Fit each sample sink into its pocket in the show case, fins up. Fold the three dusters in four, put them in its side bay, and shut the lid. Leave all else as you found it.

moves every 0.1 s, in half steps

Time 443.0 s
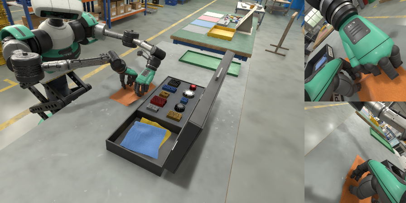C537 R477645476500600499561500579014t515530625i524559626m506559625r490540566l479539560e393591413 L497644461500600500560500580013t515469625i524441625m506441625r490460566l479461560e477606551

Rt500506500i500494500m500495500 L501510499t500494499i500504500m500505500
Rt500507500i500494500m500495500 Lt500493499i499504500m500505500
Rt500503499i500494499m500494499 Li499505500m500505500
Ri500494499m500494499 Lt500499500i500506500m500505500
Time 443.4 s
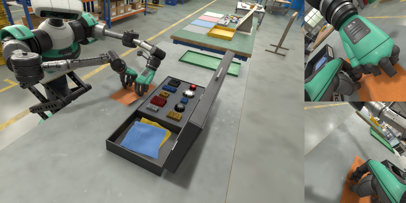C537 R477645476500600499561501579005t514533625i524552625m506553625r490540566l479539560e393591413 L497644460500600500560500580005t515466625i524444626m506447626r490460566l479461560e477606550

Ri500495499m500494500 Li500502500m500505500
Ri500496500m500495500 Li500500499m500506499
Rt501503499i499500500m500499499 L501510501t501490497i499505498m500503498
Rt502516496i497495498m499495497r500500498l500500499 Lt502477492i497512496m499507495r500500497l500500498
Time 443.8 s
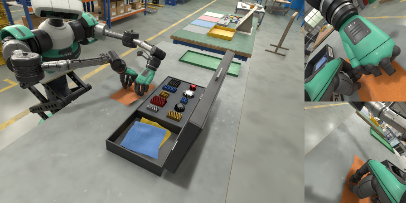C537 R477645476500600499561501579001t514532624i523547625m506550625r490540566l479539560e393591413 L497644460500600499560501580002t515465625i524446626m507450625r490460566l479461560e477606550

Rt503529489i496489495m498489493r500500497l501500497 Lt504467485i495518493m498512492l501500497
R500510500t505536484i496486493m498484491r500500497 Lt504466484i495518492m498514491r500500497
Rr500500497l501501497 L504510502r500500497l501499497
Rt505536484i495485493r500500497 Li498518492r500500497
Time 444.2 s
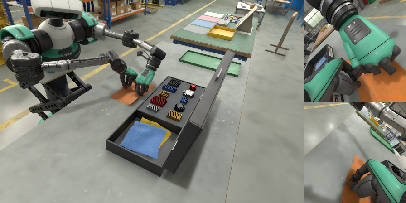C537 R477645476500600499561501579000t514534624i523548625m507550625r490540562l479539556e393591413 L497644460500600499560501580000t516463624i525448625m507450625r490460562l479460556e477606550

Rr500500497l500500498 Lt504466483m498516490r500500497l500500498
R501508499m498483490r500500497l500500498 Lr500500497l500500498
Rt505536483l500500498 Ll500500498
Rm498482490r500501498l500501498 Lr500499497l500499498
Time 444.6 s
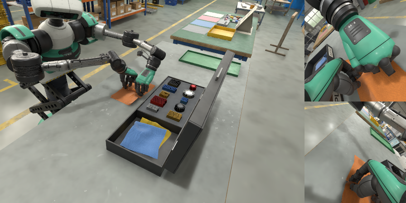C537 R477645476500600499561501579000t514534624i525547625m506550625r491540559l479540553e393591413 L497644460500600499560501580000t515463624i525448626m505450625r490460559l479460553e477606550

R499510499r499501498l500501498 Ll500499498
hold
Rr500501499l500501499 Lr500499499l500499499
Rl500501499
Rr500501499 Lr499499499
Rr499501499 Lr499498499
Rr499501499
Rr500501499
R501508499
Rr500501500
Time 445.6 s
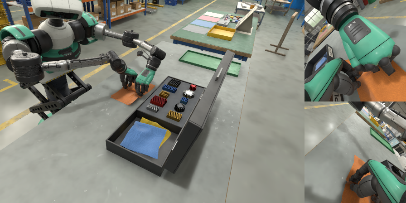C537 R477645476500600499561500580000t514534624i525547625m506550626r490542556l478542551e393591413 L497644460500600499560501580000t515463624i525448626m505450625r490457556l478458551e477606550

R499510499
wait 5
R500494497 L503494500
R500478497 L503478500
R500460500t505537483 L500462500
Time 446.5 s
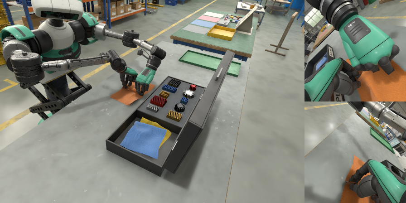C537 R478643476500600499561501580000t514534624i525547624m506550626r490543556l478542551e393590413 L497642460500600500560500580000t515463624i525448626m505450625r490457556l478458551e477605550

R499452501m498482489 L497452500
R499450501 L497448500
R500452500e497478503 L500450500
R500452500e498476504 L500454500
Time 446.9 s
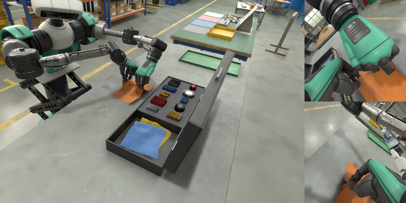C537 R477633476500600499561501580000t514534625i525547625m506550626r490543556l478542551e393586413 L497632460500600500560500580000t515463624i525448626m505450625r490457556l478458551e477600549

R500452500501500501500e498480504 L500452500
R499452501e498480504 L499450499
R500452500 L499450499
R500454500 L500454500
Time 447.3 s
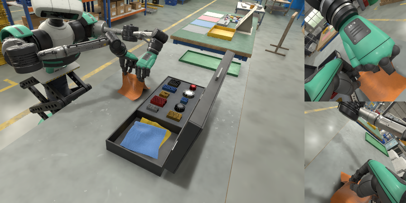C537 R477622476499600500561501580000t514534625i525547625m506550626r490543556l478542551e393582414 L497621460500600500560500580000t515463624i525448626m505450625r490457556l478458551e476595547

R502452496500498500500 L501454499
R500458492500496500500 L502458493501496499500
R499462484501492499500 L503462489501492499500
R498468477500490500500 L505468485500490500500e491472484
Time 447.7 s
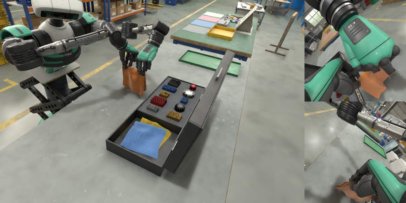C537 R478613474500600500558500581000t514534625i525547625m506550626r490543556l478542551e393580415 L498612459501600500558499581000t515463624i525448626m505450625r490457556l478458551e475590544

R500472470500488500500 L508472482500486500500
R501476466500484500500 L508474476500484500500
R503480462500482500500 L508480473500484500500
R504480461500482500500 L509480472500482500500
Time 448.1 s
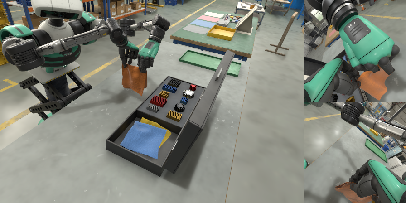C537 R478607467500600500549500587000t514534625i525547625m506550626r490543556l478542551e394580415 L499606454500600500549500587000t515463624i525448626m505450625r490457556l478458551e472585539

R503480459500482500500 L511480473500482500500
R503480459500482500500 L511478473499482499500
R503480462500484500500 L509478475499482499500
R503482465499484501500 L508480476499484499500
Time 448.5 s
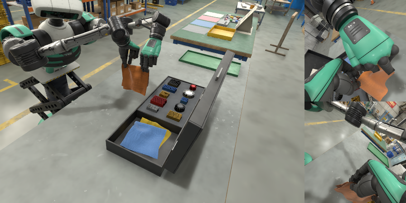C537 R479603458500600501537499593000t514534625i525547625m506550626r490543556l478542551e396580417 L502602448500600500537500593000t515463624i525448626m505450625r490457556l478458551e468581533

R504484469499486501500e508488514 L508484479501486499500m499516491
R502486476500490500500 L508488485501490499500
R501490483500492500500 L503490489500494500500
R500494492 L502494496499496499500i494517492
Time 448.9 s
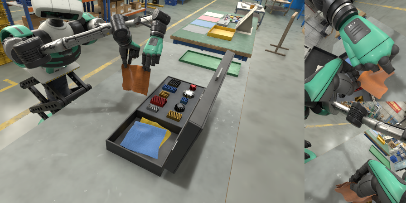C537 R479600452500600501529499596000t514534625i525547625m506550626r490543556l478542551e398579419 L503599444500600501529499596000t515463624i525448626m507450625r490457556l478458551e463578526

Lt504465483
hold
Li492514493
Li492514494
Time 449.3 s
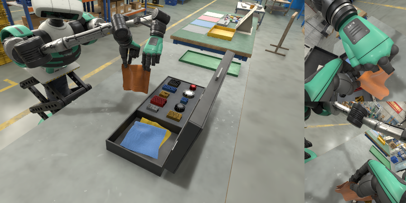C537 R479600452500600501528499596000t514534625i525547625m506550626r490543556l478542551e398579420 L503599444500600500528500596000t515463624i527451625m507450625r490457556l478458551e464578528

hold
Lm498516490
Li494517492m498517490
hold
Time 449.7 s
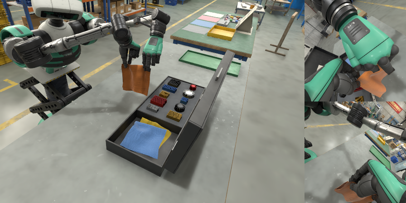C537 R479600452500600501528499596000t514534625i525547625m506550626r490543556l478542551e398579420 L503599444500600500528500596000t514462624i524449626m506450625r490457556l478458551e464578528

hold
hold
Lm499516490
hold
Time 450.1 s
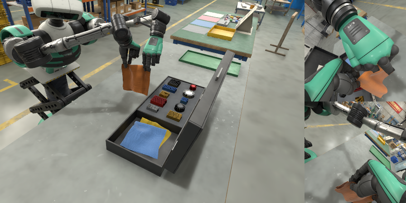C537 R479600452500600501528499596000t514534625i525547625m506550626r490543556l478542551e398579420 L503599444500600500528500596000t514463624i524449626m506451625r490457556l478458551e464578528

B501492497
B503478493
B505463488
B507452484
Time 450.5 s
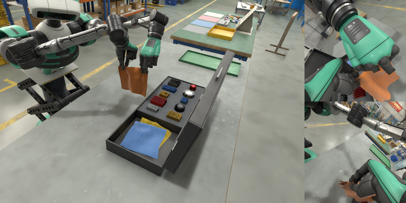C537 R475600444499600500530500595000t514534625i525547625m506550626r490543556l478542551e393578411 L499599435500600499530501595000t514463624i524449626m506451625r490457556l478458551e461579518

B508446482
B507446482
B506453484
L500496506 B505466488
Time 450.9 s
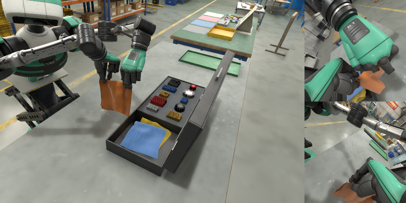C537 R461600414500600501535499594000t514534625i525547625m506550626r490543556l478542551e377579388 L484599405501600501535499594000t514463624i524450626m506451625r490457556l478458551e451579491

B503482494
B502494498
B504498498
B509495497
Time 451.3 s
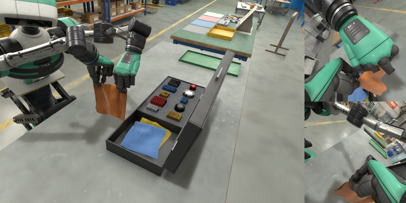C537 R458600409500600501536499593000t514534625i525547625m506550626r490543556l478542551e374579383 L481599399501600500536500593000t514463624i524450626m506451625r490457556l478458551e449578485

B515490495
B520486493
B523484492
B526483491
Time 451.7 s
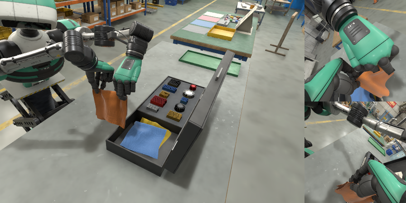C537 R460600397500600501538499592000t514534625i525547625m506550626r490543556l478542551e375579374 L482599387500600500538500592000t514463624i524450626m506451625r490457556l478458551e452578474

B529481490
B531480490
B532479489
B532479489
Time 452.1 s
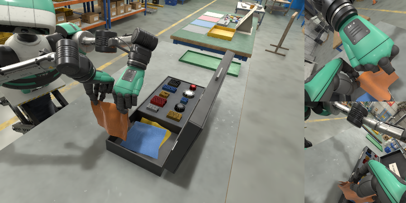C537 R462600379500600501541499591000t514534625i525547625m506550626r490543556l478542551e377579358 L485599368500600500541500591000t514463624i524450626m506451625r490457556l478458551e457578456

B532479489
B531480490
B528481490
B525483491
